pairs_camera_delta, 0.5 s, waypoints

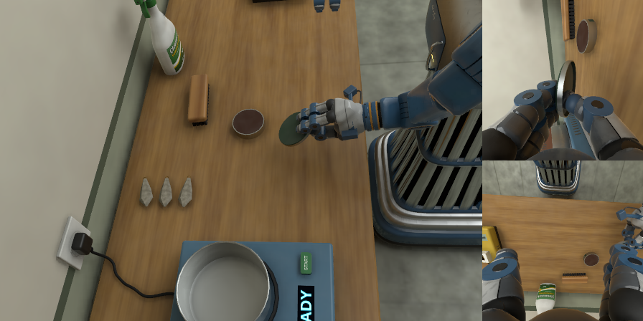R 176 -376 891, 17 52 84, -8 86 -51, 115, tips 0 -72 116, 15 70 117, -15 70 117. L 145 -76 924, -93 11 35, 36 51 79, 0, tips 0 8 113, 15 -10 119, -15 -10 120. Camera 868, -17 -52 -84

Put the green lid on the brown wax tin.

R: position x=+0 y=+0 z=+0 | L: position x=-92 y=-46 z=+56 rotation rx=+0.1 ry=+0.4 rz=+0.3 thumb thumb_x=+0 thumb_y=-9 thumb_z=-6 index index_x=+0 index_y=+15 index_z=-10 middle middle_x=+0 middle_y=+17 middle_z=-11
